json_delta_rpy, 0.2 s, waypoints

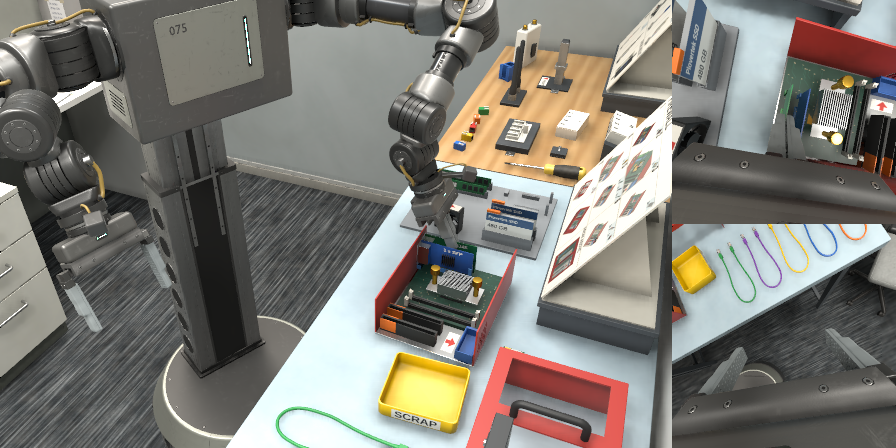R 476 -360 234, 46 9 -88, 20 -98 0, 110. L 542 263 78, 39 18 -90, 42 -91 0, 0. Base. Camera 1223 -524 857, -66 48 -58, 61 79 -3

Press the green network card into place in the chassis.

{"right": {"position": {"x": 4.1, "y": 1.4, "z": -0.8}, "rotation": {"roll": -0.1, "pitch": 0.2, "yaw": 0.0}}, "left": {"position": {"x": 0.0, "y": 0.5, "z": -2.0}, "rotation": {"roll": -0.2, "pitch": 0.4, "yaw": -0.2}}, "base": {"forward": 0.1, "left": 0.0, "turn_left": 0.0}}
